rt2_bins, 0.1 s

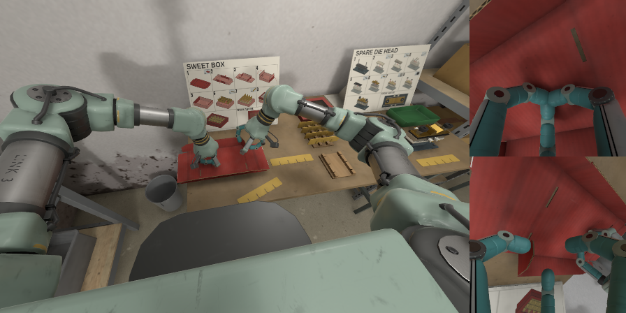R 500 -120 898, 1 42 -91, -1 91 42, 48, tips 0 -32 132, 28 16 133, -28 16 133. L 487 14 840, 1 -16 -99, -3 99 -16, 0, tips 0 7 131, 6 -2 131, -4 -2 131. Base. Head -10 53. Camera 96 -12 1394, 59 -10 -80, -17 -99 0

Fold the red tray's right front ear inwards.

0 109 124 129 128 128 128 170 128 128 128 128 128 128 128 128 128 128 128 128 128 128 128 221 128 128 128 128 128 128 128 128 128 128 128 128 128 128
